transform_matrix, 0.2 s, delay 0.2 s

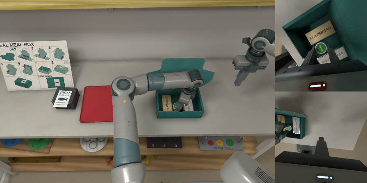R 609 -263 227, 0 0 -100, 0 -100 0, 0. L 600 1 30, 5 13 -99, 94 -34 0, 49. Base. Camera -7 218 972, 61 1 -80, 0 -100 -1
right matrix: 1.000 -0.003 0.000 0.609 -0.003 -1.000 -0.004 -0.263 0.000 0.004 -1.000 0.227; gripper: 0.000
left matrix: 0.340 0.939 0.047 0.600 0.930 -0.343 0.134 0.001 0.142 -0.002 -0.990 0.030; gripper: 0.049
base: 0.000 0.000 0.000

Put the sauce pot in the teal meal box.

right matrix: 1.000 -0.003 0.000 0.609 -0.003 -1.000 -0.005 -0.263 0.000 0.005 -1.000 0.227
left matrix: 0.339 0.939 0.053 0.600 0.930 -0.343 0.130 0.001 0.140 0.005 -0.990 0.026; gripper: 0.060
